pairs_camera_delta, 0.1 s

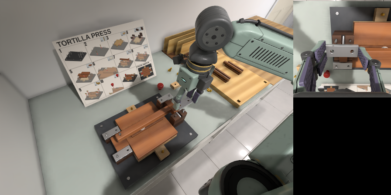R 131 11 486, -2 63 78, -83 42 -36, 63. Base. Camera 1444, 3 -63 -78

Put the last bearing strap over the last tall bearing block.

position x=-2 y=+4 z=+4 rotation rx=-0.1 ry=-0.2 rz=+0.2 grip=-9 | base forward=+0 left=+0 turn_left=+0.0
